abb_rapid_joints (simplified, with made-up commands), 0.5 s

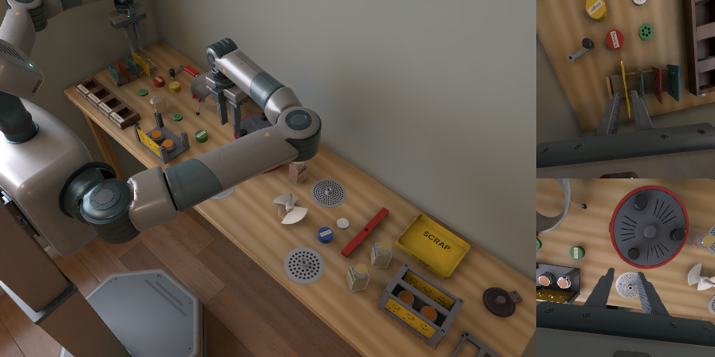R joints 95 29 -88 107 -85 92 -97, 565 -98 181, 0 0 -100, -8 -100 0, 46. L joints 98 50 -109 58 101 -81 -95, 709 543 111, 0 0 -100, -98 20 0, 22. Torso joints 723. Base. Camera -115 -799 1117, 49 39 -78, 63 -78 0
T_ROB_R: MoveAbsJ [95.2,29.4,-88.4,107.4,-85.0,92.5,-97.1], v10, fine, tool0;
T_ROB_R: g_MoveTo 46.4;
T_ROB_L: MoveAbsJ [97.5,50.0,-109.0,58.1,101.2,-81.2,-94.8], v10, fine, tool0;
T_ROB_L: g_MoveTo 22.1;
Set_torso [723.0];
Set_base [0.0,0.0,0.0];

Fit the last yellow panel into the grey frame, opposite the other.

T_ROB_R: MoveAbsJ [95.2,29.4,-88.4,107.3,-85.0,92.5,-97.1], v10, fine, tool0;
T_ROB_L: MoveAbsJ [95.6,49.6,-108.9,57.7,100.7,-79.8,-95.2], v20, fine, tool0;
Set_base [-0.1,0.1,0.0];
